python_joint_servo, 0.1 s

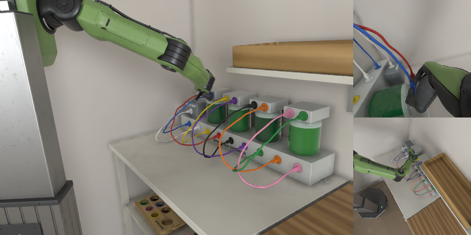R joints -17 64 69 16 23, 474 -617 228, 57 -46 -68, 80 48 35, 2, tips 20 35 105, 18 59 108, 6 46 62, -10 43 55. Torso joints 930. Base. Camera -807 -495 508, 96 3 -28, 1 -100 -6
arm.servo_j([-0.300, 1.116, 1.209, 0.278, 0.393])
arm.gripper.move(0.002)
arm.move_thumb(0.020, 0.035, 0.105)
arm.move_index(0.018, 0.059, 0.108)
arm.move_middle(0.006, 0.046, 0.062)
arm.move_ring(-0.010, 0.043, 0.055)
torso.move(0.930)
base.move(0.000, 0.000, 0.000)

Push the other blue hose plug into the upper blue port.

arm.servo_j([-0.301, 1.120, 1.198, 0.285, 0.397])
arm.gripper.move(0.000)
arm.move_thumb(0.022, 0.058, 0.091)
arm.move_index(0.024, 0.037, 0.092)
arm.move_middle(0.006, 0.045, 0.062)
